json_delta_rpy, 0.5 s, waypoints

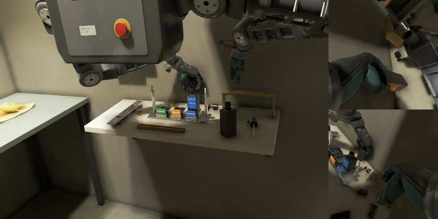R 411 -237 199, -1 -1 -100, 94 34 -1, 52, tips 15 13 124, 24 80 125, 7 80 126, -10 40 66. L 555 6 103, 29 12 -95, -39 92 0, 40, tips 15 -20 124, 24 -75 125, 6 -75 125, -10 -41 59. Base. Camera -694 -448 545, 83 41 -38, 40 -91 -10

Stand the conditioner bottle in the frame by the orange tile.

{"right": {"position": {"x": -0.2, "y": -0.2, "z": 0.0}, "rotation": {"roll": 0.1, "pitch": 0.0, "yaw": 0.0}, "grip": 0.53, "thumb": {"thumb_x": -0.1, "thumb_y": 0.3, "thumb_z": 0.0}, "index": {"index_x": 0.0, "index_y": 0.5, "index_z": -0.1}, "middle": {"middle_x": 0.1, "middle_y": 1.1, "middle_z": 0.0}, "ring": {"ring_x": 0.0, "ring_y": -0.1, "ring_z": 0.0}}, "left": {"position": {"x": -8.5, "y": 1.6, "z": 33.4}, "rotation": {"roll": -0.7, "pitch": 0.1, "yaw": 4.2}, "grip": 0.26, "thumb": {"thumb_x": 1.5, "thumb_y": -19.5, "thumb_z": -4.5}, "index": {"index_x": -1.0, "index_y": 11.5, "index_z": -2.0}, "middle": {"middle_x": 0.0, "middle_y": 10.5, "middle_z": -2.5}, "ring": {"ring_x": 0.0, "ring_y": -1.5, "ring_z": -3.5}}, "base": {"forward": -0.1, "left": -0.1, "turn_left": 0.1}}
